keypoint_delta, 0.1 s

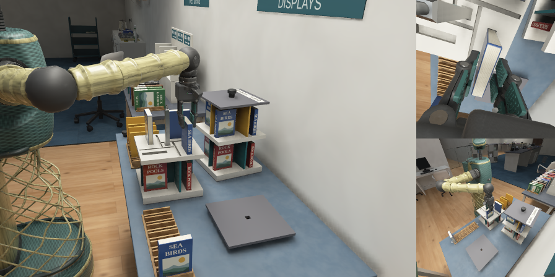R -64 414 1135, 0 100 0, 95 0 31, 30. Base. Camera 725, 1 39 92, 100 -4 0

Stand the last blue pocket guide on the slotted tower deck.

R499499502 B500500500
